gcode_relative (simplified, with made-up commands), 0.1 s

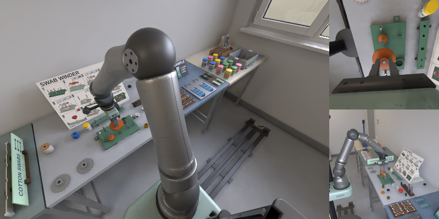R 489 30 118, 0 0 -100, 100 -1 0, 24. Base. Camera -6 99 675, 53 -43 -73, -64 -77 0

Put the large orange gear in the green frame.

G91 G1 X0.0 Y0.0 Z-13.7 A0.0 B0.0 C0.0 S14.5
